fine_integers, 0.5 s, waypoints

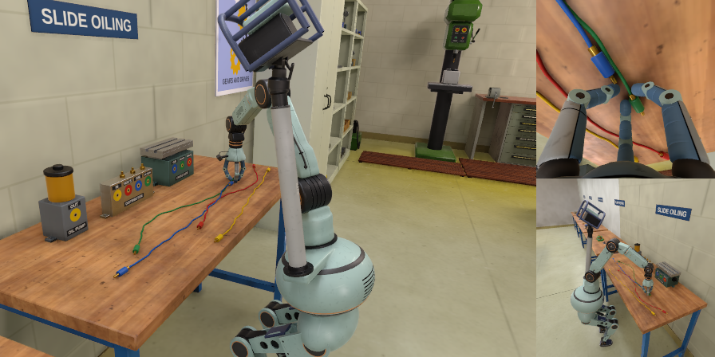R 434 -234 15, 1 -2 -100, 71 -70 2, 20, tips 0 -18 146, 16 9 146, -16 9 147. Base. Camera -528 1111 575, 48 -82 -32, -85 -52 5
43375,-23355,1484,28788,11991,20,2033,0,-1798,14642,1581,930,14642,-1575,907,14657,0,0,0

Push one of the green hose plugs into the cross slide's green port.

43653,-23218,875,28753,11955,28,1053,0,-977,14682,1567,940,14641,-1004,587,14686,-11,-13,0
